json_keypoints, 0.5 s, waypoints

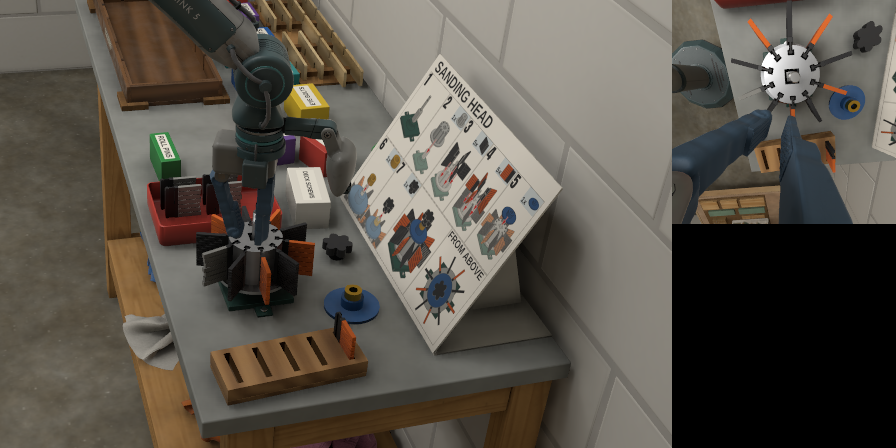R 634 -104 144, 1 0 -100, 92 -38 0, 17. Camera 291 -1296 993, 30 78 -55, 95 -31 8
{"arm": {"points": [633.1, -104.0, 264.1, 616.6, -97.0, 144.0, 650.8, -111.1, 144.2]}}

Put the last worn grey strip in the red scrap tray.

{"arm": {"points": [584.1, -72.6, 250.3, 578.0, -55.2, 130.3, 589.3, -90.5, 130.3]}}
